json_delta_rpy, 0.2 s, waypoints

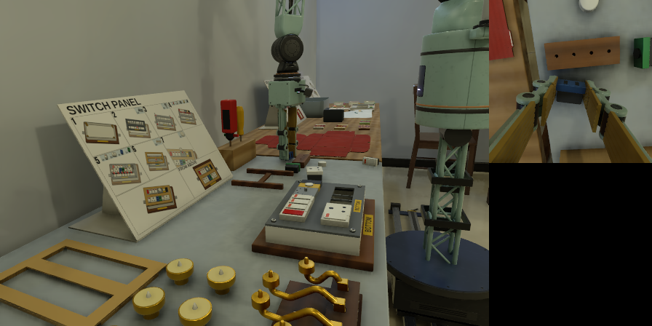R 573 427 37, 0 0 -100, 22 98 0, 44. Base. Camera 284 1505 304, 38 -89 -26, -92 -38 -5

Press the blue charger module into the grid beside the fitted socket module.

{"arm": {"position": {"x": 7.3, "y": 7.6, "z": 13.2}, "rotation": {"roll": -0.2, "pitch": 0.0, "yaw": -8.1}, "grip": 0.22}}
